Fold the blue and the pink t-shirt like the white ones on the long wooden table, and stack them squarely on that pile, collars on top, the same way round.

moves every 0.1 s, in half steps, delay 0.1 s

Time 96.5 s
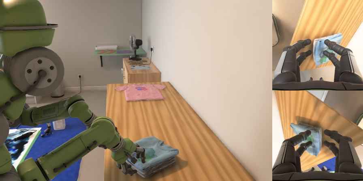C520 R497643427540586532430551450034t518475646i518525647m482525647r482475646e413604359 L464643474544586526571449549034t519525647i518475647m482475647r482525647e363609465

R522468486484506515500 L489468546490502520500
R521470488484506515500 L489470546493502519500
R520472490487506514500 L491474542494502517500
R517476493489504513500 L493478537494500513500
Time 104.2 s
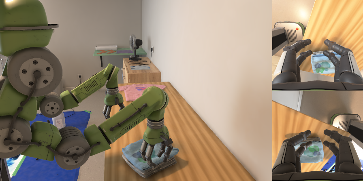C520 R515635423505600503413506452034t518475646i518525647m482525647r482475646e447595387 L469635506505600503587494548034t519525647i518475647m482476647r482525647e401599473

B508523495
B509527495
B510531493
B512535492
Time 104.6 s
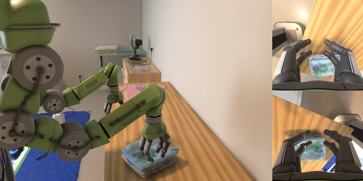C520 R513635431505600503412506453034t518475646i518525647m482525647r482475646e445595397 L469635515505600503588494547034t519525647i518475647m482476647r482525647e400599485

B513538492
B515542492
B516546491
B517549489
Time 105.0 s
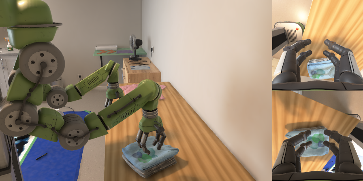C520 R511635445505600503411506455034t518475646i518525647m482525647r482475646e442595414 L468635530505600502589494545034t519525647i518475647m482476647r482525647e399599502

B518552488
B519555488
B520558488
L497500501 B520560488
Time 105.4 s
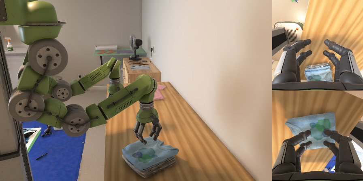C520 R508635467505600502409506458034t518475646i518525647m482525647r482475646e438595436 L469635554505600502591494542034t519525647i518475647m482476647r482525647e398599525

B521563487
B522565486
B524566485
B524568485
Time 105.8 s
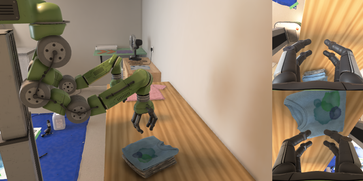C520 R506635490505600502408506462034t518475646i518525647m482525647r482475646e434595461 L470635578505600502592494538034t519525647i518475647m482476647r482525647e398599553

B525570485
B525571485
B525572485
B525572485
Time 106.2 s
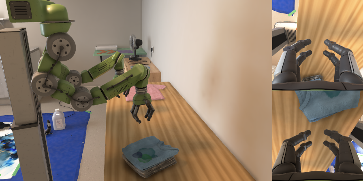C520 R505635513505600502406506466034t518475646i518525647m482525647r482475646e432595490 L472635602505600502594494534034t519525647i518475647m482476647r482525647e400599583

B525573485
B526573485
B525573484
B525572484
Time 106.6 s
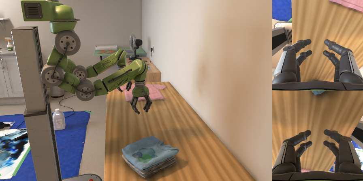C520 R504635540505600502405506470034t518475646i518525647m482525647r482475646e430595520 L475635630506600501595494530034t519525647i518475647m482476647r482525647e403599614

B525572485
B526572484
L491500504500500500500 B525571485
B524569486
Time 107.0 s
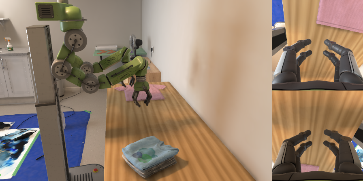C520 R506636565505600502404506474034t518475646i518525647m482525647r482475646e430595549 L482635657505600502596495526034t519525647i518475647m482476647r482525647e406599645

L493500505 B523567486
R498502500 B523565486
B522563486
B521561487
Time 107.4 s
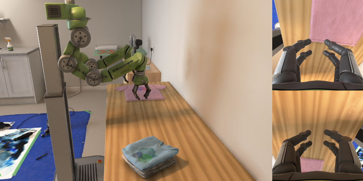C520 R507635593506600501403506478034t518475646i518525647m482525647r482475646e431595576 L487635686505600501598495522034t519525647i518475647m482476647r482525647e411599673

B520558488
B519556489
B518553489
B517551489
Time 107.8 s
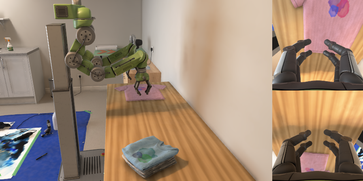C520 R510635611505600501402506481034t518475646i518525647m482525647r482475646e432595599 L492635705505600501598495519034t519525647i518475647m482476647r482525647e416599696

B516547490
B515542491
B514539491
B512535492
